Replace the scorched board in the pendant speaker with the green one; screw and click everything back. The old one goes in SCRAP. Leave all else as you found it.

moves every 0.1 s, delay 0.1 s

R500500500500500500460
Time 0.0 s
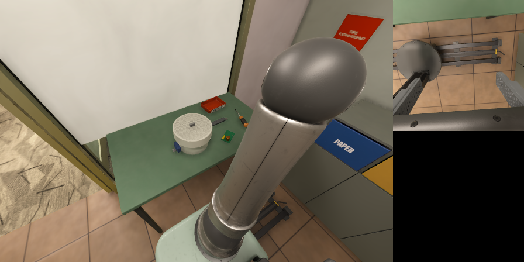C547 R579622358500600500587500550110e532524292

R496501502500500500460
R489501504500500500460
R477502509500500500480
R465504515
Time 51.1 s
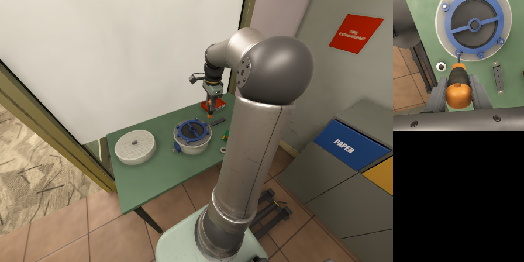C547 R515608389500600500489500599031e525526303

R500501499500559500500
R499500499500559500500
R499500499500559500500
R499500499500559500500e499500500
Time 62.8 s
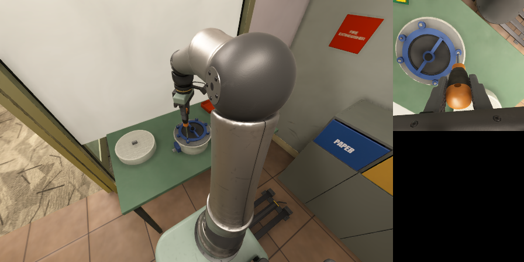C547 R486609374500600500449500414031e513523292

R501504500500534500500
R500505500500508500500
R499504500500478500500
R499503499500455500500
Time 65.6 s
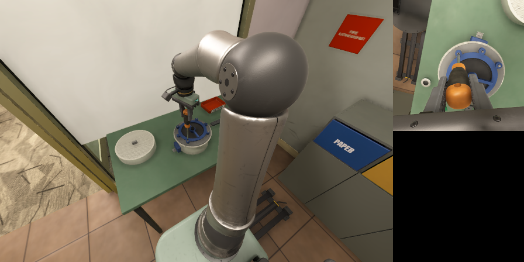C547 R487611374500600500410500544031e518523294

R500503500500466501500
R500503500
hold
R499503500500499500500
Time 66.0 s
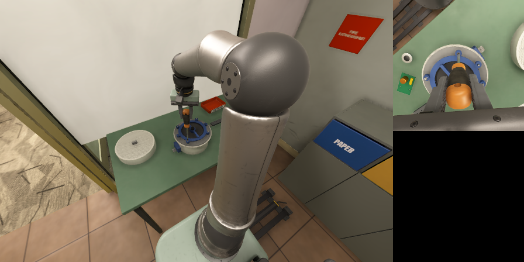C547 R487611374500600500400500505031e518523294

hold
R500502500500503500500
R501497500500524501500
R501492500500547501500
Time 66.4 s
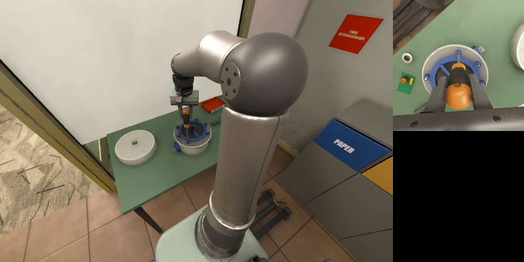C547 R487610374500600500401500512031e518523294

R500493499500557500500
R501499499500559500500
R501502499500559500500
R500502499500558500500
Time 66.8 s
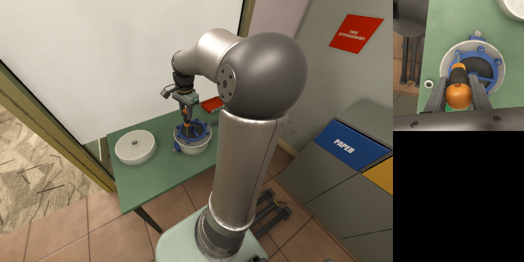C547 R487609374500600500435500576031e517523292

R500502499500558500500
R500501499500559500500
R500500499500559500500
R499500500500559500500
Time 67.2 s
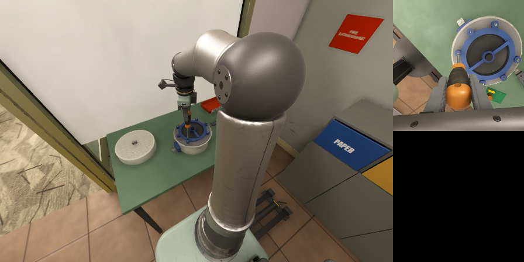C547 R487609373500600501529499596031e515522292

R499500499500559501500
R499500499500559501500
R499500500500559500500
R499500500499559500500e502501502
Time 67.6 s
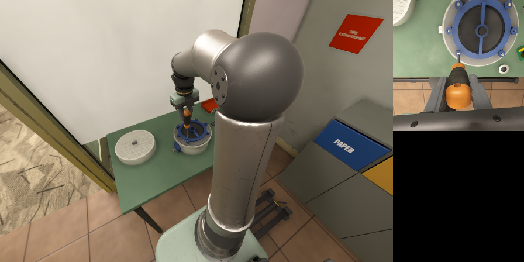C547 R487610373500600501588500547031e515522291

R499500500500559501500
R500500501500559500500
R499499500500559500500
R499500501500559500500
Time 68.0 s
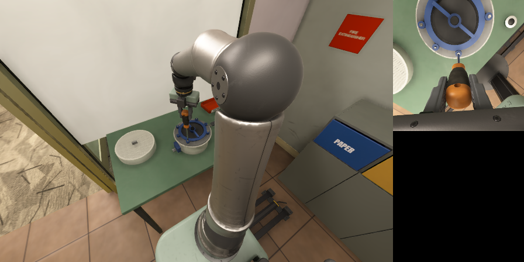C547 R486609373500600500587500451031e515522292

R499500500500559500500
R499501501500559500500
R500503501500559500500
R501505501500551501500
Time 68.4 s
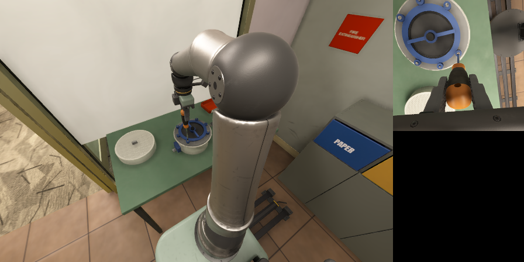C547 R486610373500600500527499404031e514523292

R500504500500509500500
R500503499500464500500
R500502499500444500500
R501502499500441500500
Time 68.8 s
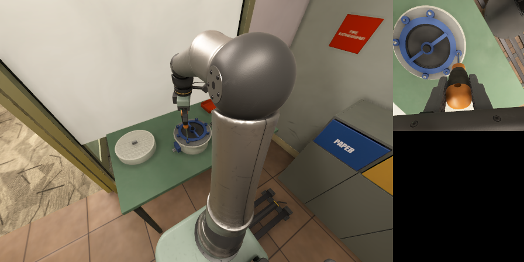C547 R486610373500600500510500401031e514523292

R500503499500440500500
R500503499500439500500
R501503500500439500500e505500502
R501503500500440500500
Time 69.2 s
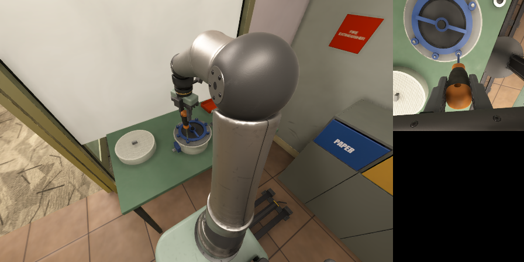C547 R486610373500600500589500455031e515522292

R501503500500440500500
R501503500501439500500
R501503501500440500500
R501503501500440500500
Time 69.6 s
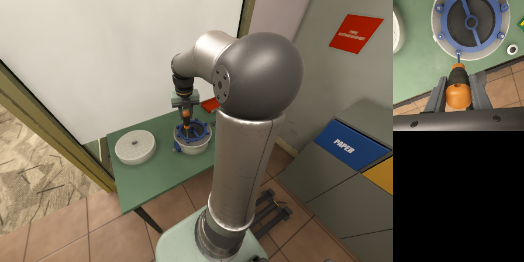C547 R487610373500600500591500542031e516523292

R500503501500439500500
R500503501501439500500
R500503501500440500500
R500503501500440500500
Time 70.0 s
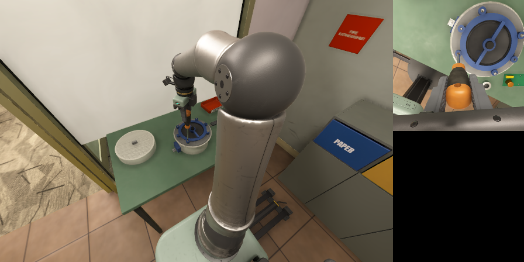C547 R487610373500600500535500594031e516523293

R500503501500439500500
R500503501500440500500e506501503
R499503501500440500500
R499503501500440500500
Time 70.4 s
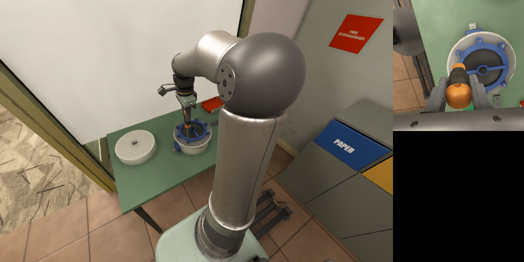C547 R487610374500600500449500586031e517523294

R499503501500439500500
R499503501500443501500
R500503500500464501500
hold
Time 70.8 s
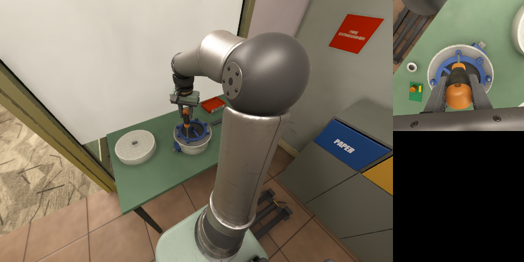C547 R487610374500600500401500516031e519523295

R500503500500497500500
hold
R500502500500503500500
R500496500500524500500
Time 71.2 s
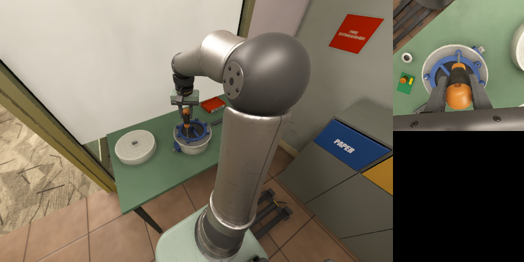C547 R487610374500600500400500505031e519523294

R500491500500547500500
R501493499500557500500
R501500499500558500500
R500503499500558500500
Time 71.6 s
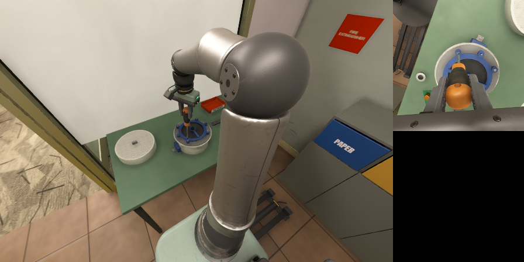C547 R487608374500600500426500568031e517523293

R500502499500559500500
R500501499500560500500
R500501499500559500500
R500501499500558500500
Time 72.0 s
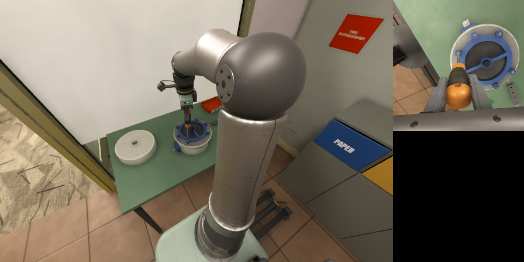C547 R487609373500600500496500600031e516523292

R500500499500559500500
R499500499500559500500
R499500499500559500500
R499500500500559501500
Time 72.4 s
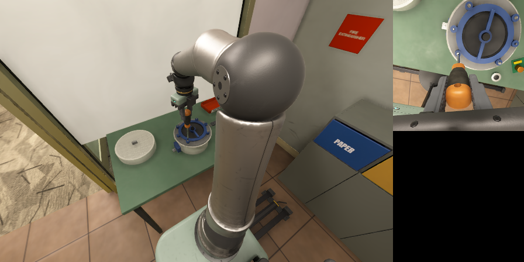C547 R487609373500600500582499557031e515522292

R499500500500559501500
R499500500500559500500
R499500500500559500500e502500502
R499500501500559500500
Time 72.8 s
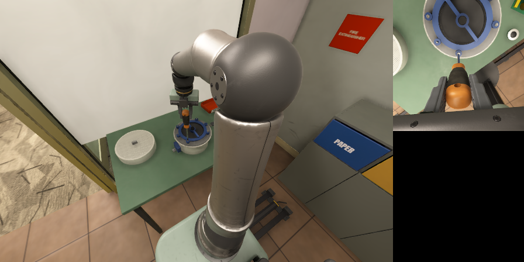C547 R486609373500600500598500482031e514522291

R500500501500559500500
R499500501500559501500
R499500501500559501500
R500502501500559500500
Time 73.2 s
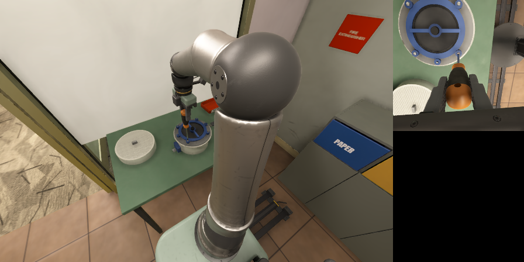C547 R486609373500600500548500412031e515523292

R500505501500551500500
R500504500500509500500
R500502499500465500500
R500502499500445500500
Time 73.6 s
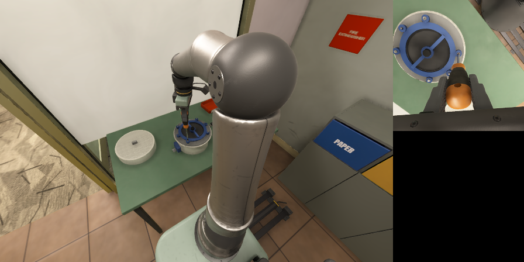C547 R486610374500600500500500400031e514523293

R500502499500440500500
R501502499500440500500
R501502499500440500500
R501502500500439500500
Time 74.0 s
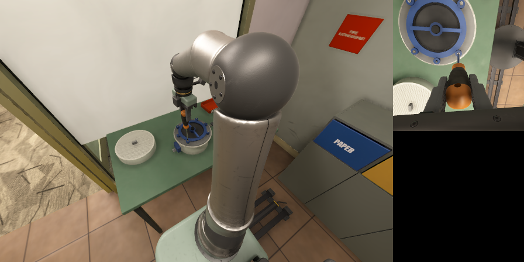C547 R486610373500600500577500436031e514523292

R501502500500439500500
R501502500501440500500
R501502500501440500500e505500501
R501502501500439500500
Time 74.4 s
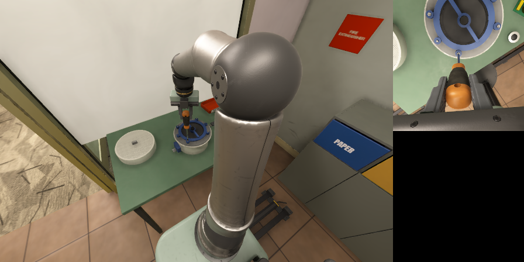C547 R487610373500600500598500520031e516522292

R501502501500439500500
R500502501501440500500
R500502501501440500500
R500503502500439500500
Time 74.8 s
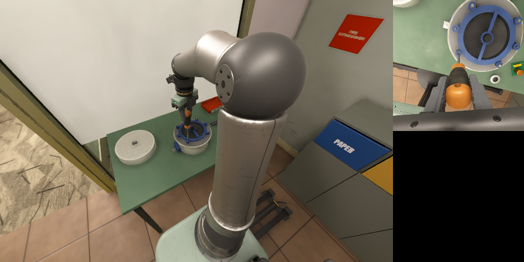C547 R487610373500600500555500584031e516523293

R500503501501439500500
R500503501501440500500
R499503501500440500500
R499503502500439500500
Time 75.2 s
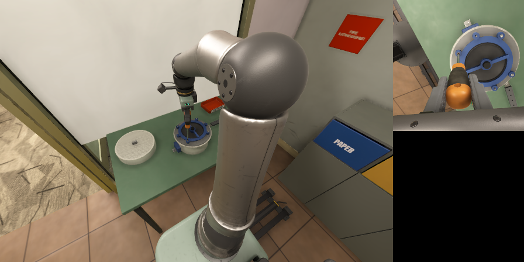C547 R487610374500600500469500595031e517523293

R499503501500440501500e507501504
R499503501500440500500
R499503501500444500500
R499503500500464501500
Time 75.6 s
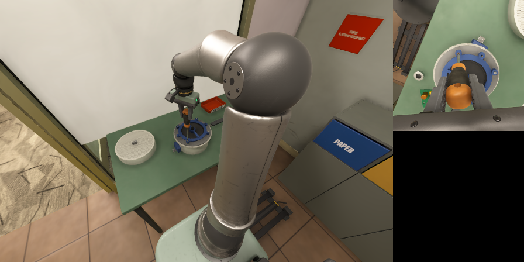C547 R487610374500600500406500535031e519523295

hold
R500503500500497500500
hold
hold
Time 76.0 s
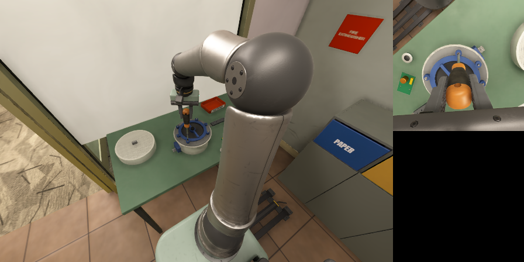C547 R487610374500600500400500505031e520523295

R500496500500524500500
R501491499500549500500
R501493499500558500500
R501500499500559500500
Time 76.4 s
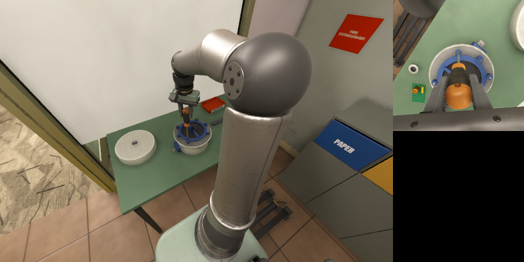C547 R487608374500600500413500550031e518523293

R500503500500559500500
R500502499500559500500
R500501499500559500500
R500501499500559500500
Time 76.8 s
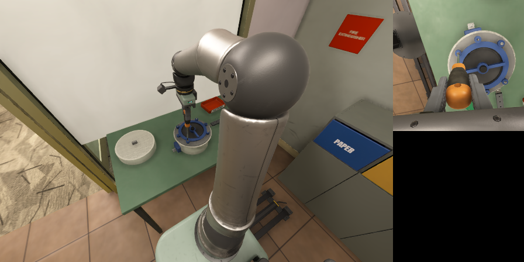C547 R487609374500600500485500599031e517523293

R500500498500559500500
R500500499500559500500
R499500499500559500500
R499500500500559500500
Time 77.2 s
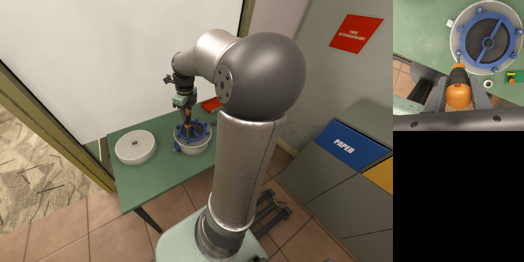C547 R487609373500600500568500573031e516522292

R499500500500558500500
R499500500500558500500
R499500500500559501500
R499500500500559501500
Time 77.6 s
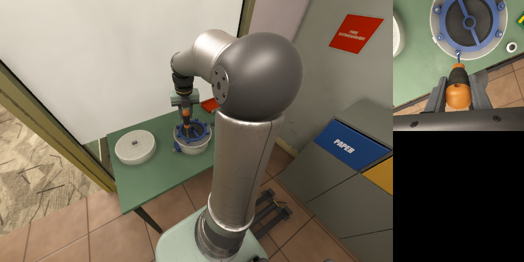C547 R486609373501600500600499505031e515522292

R499500500500559500500
R499500501500559500500
R499500501500559500500e502501502
R500500501500559500500
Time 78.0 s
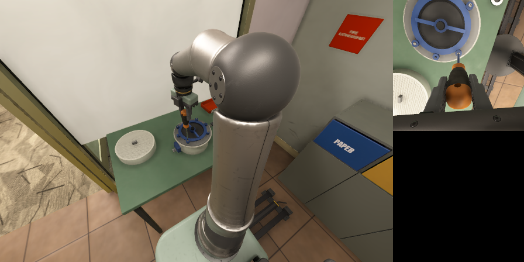C547 R486609373500600500566500425031e514522292

R501503501500559500500
R499505501500551501500
R500504500500510500500
R500502499500465500500
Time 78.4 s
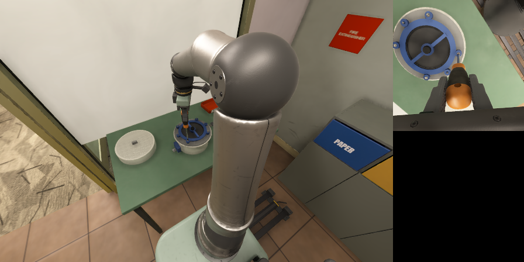C547 R486610374500600500486500401031e514523293

R500502499500444500500
R500502499500440500500
R501502499500440500500
R501502499500440500500
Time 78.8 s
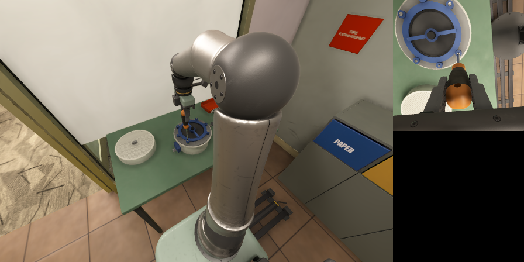C547 R486610373500600500561500421031e515523292

R501502500500440500500
R501502500500439500500
R501502500501439500500
R501502500501440500500e505500501
